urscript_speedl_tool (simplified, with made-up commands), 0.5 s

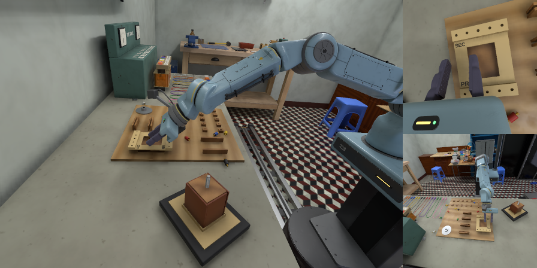R -119 315 503, -74 67 -7, -10 0 100, 32. Base. Camera 377, 5 51 86, 100 -9 0

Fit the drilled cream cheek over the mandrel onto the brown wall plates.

speedl(in_tool([-0.029, -0.008, 0.027, 0.01, 0.01, 0.01]), a=5)
rq_move(142)
set_base([0.000, 0.000, 0.000])
